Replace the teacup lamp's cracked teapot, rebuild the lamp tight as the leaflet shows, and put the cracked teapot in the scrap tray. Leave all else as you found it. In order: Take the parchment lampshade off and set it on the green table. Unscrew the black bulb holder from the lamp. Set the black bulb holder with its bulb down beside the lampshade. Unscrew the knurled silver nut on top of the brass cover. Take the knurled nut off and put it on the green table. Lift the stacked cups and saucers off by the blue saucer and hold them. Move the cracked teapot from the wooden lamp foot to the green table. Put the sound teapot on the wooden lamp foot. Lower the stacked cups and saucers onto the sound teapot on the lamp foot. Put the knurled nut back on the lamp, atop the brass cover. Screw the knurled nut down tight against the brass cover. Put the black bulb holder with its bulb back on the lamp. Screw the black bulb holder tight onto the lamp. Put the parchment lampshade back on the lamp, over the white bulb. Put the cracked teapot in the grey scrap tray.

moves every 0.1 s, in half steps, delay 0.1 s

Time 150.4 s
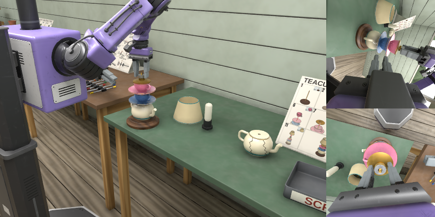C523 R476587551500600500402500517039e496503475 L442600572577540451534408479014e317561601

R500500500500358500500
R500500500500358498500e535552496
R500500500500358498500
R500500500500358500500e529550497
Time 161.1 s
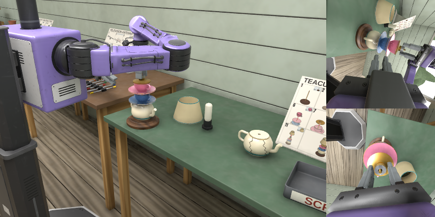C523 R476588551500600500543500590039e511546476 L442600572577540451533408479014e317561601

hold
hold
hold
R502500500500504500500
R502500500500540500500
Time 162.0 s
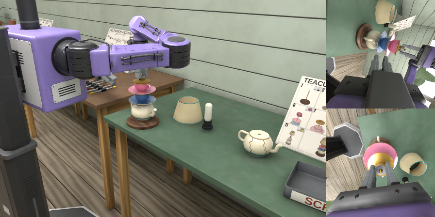C523 R476588551500600500588500547028e511541475 L442600572577540451533408479014e317561601

R500502498500638500500
R498502498500640500500e497464494
R498502498500640502500
R496502498500640502500
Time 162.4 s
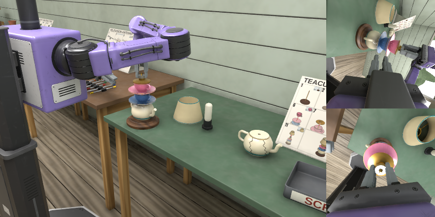C523 R477588551500600500596500473028e510534474 L442600572577540451533408479014e317561601

R496502498500638500500e495466495
R496502500500638500500
R496502500502638500500
R494502499502640500500e490464497
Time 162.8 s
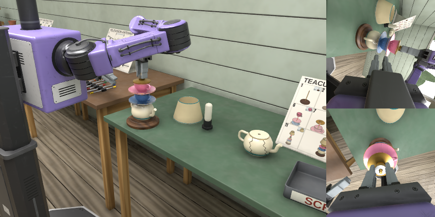C523 R477588551500600500531500405028e508527474 L442600572577540451534408479014e317561601

R494502501502640500500
R494502501500640502500e488464501
R494502503502638502500
R494502503502638502500e484462500 L498500502
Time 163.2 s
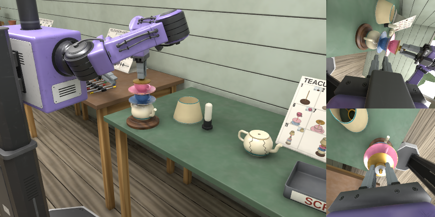C523 R477588551501600500456500410028e506520474 L443599572577540451534408479014e317561601

R494502503502638502500
R495502505502640500500e480460502
R495502505502640500500
R495502505502640500500e475456505
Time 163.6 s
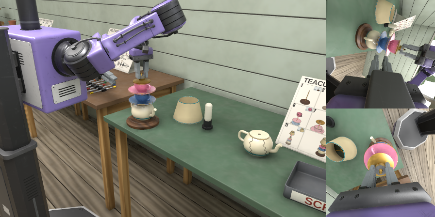C523 R477588551500600500403500475028e502513474 L442599572577540451533408479014e317561601

R497502506502638500500
R498502504502638500500e467452506
R498502504500638500500
R500502504500640500500e459452509
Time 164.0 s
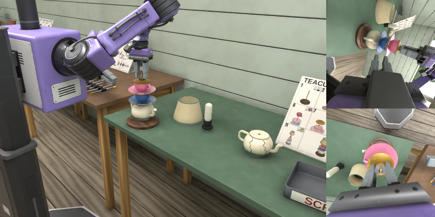C523 R476588551500600500419500558028e496504475 L442599572577540451533408479014e317561601

R500502504500640500500
R500502504500640500500e450452512
R500502502500636500500
R502502502500600500500
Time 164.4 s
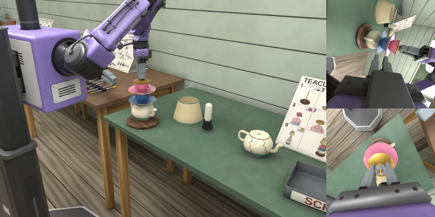C523 R476588551500600500492500600028e488495477 L442599572577540451533408479014e317561601

R502502502500554498500
hold
hold
hold
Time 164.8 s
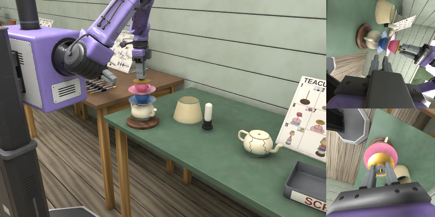C523 R476588551500600500525500597029e484492478 L442599572578540451533408479014e317561601

R502500500500502500517
hold
hold
hold
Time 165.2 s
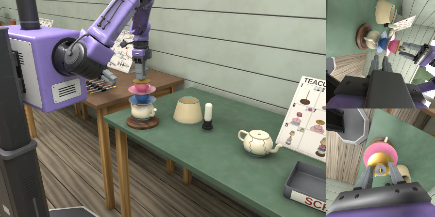C523 R477588551500600500526500597046e484492478 L442600572577540451534408479014e317561601

hold
R498488500
R500472500e502496486
R523460497500478500500e518506470
R552456490500450500500e539522458
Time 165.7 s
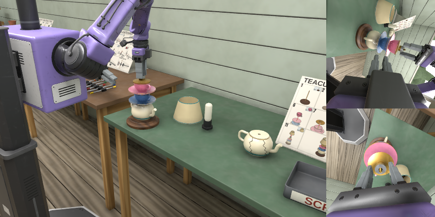C523 R476585551500600500525500597046e485492476 L442600572577540451533408479014e317561601

R583472482500420500500e558542450
R601490478500402500500e568558452
R614508475500392500500e570570456
R616514475500388500500e563574459
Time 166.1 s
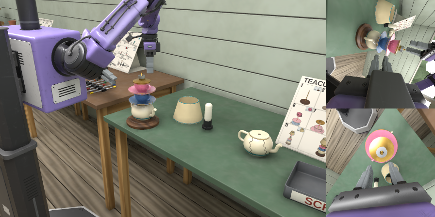C523 R494581548500600501467499595046e496501467 L442599572577540451534408479014e317561601

R616522475498386498500e555574464
R614528475498386498500e546574469
R614536473500388498500e539572474
R612544473500390498500e533568478
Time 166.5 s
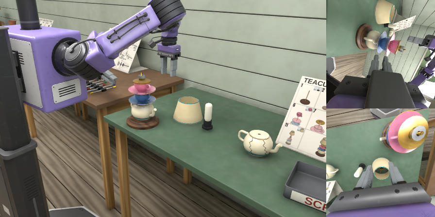C523 R512584544499600500418499558046e505515461 L442600572578540451533408479014e317561601

R610552473500394498500e528564485
R606556472500396498500e523562491
R604562472500398498500e519558494
R600566473500400498500e516556502
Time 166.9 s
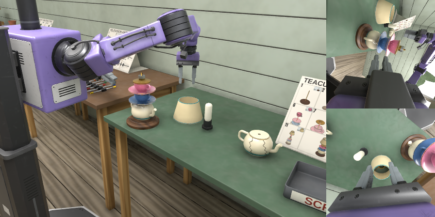C523 R532593538499600500400499495046e509526459 L442600572577540451534408479014e317561601

R598566475500404498500e513550510
R591564477500410498500e511548513
R566558484500432498500
R537552490500460498500
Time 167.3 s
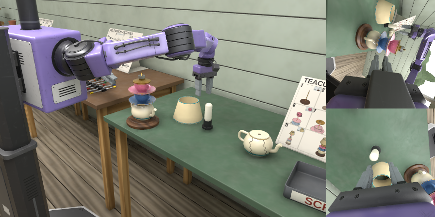C523 R549605534499600500420499440046e512535461 L442600572577540451534408479014e317561601

R514534498
hold
hold
hold
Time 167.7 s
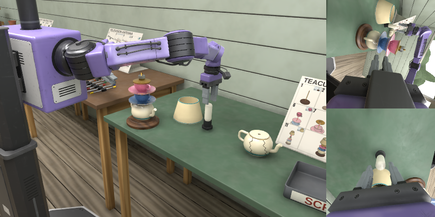C523 R552611533500600500427500431046e512537462 L442600572577540451533408479014e317561601

hold
R500516502
R498534502
R498554500500498500500
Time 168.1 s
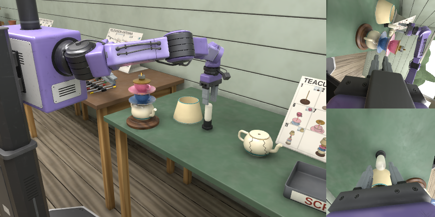C523 R552613533500600500427500431046e512537462 L442600572577540451533408479014e317561601

R500564500
R500564498
R500552500
R500530500
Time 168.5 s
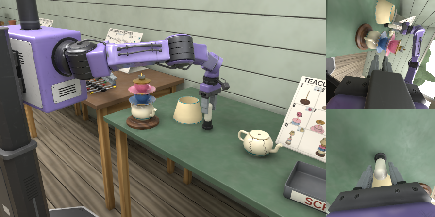C523 R552624533500600500428500431046e512541465 L442600572577540451534408479014e317561601

hold
R500502500
hold
hold
R500500500500500500481
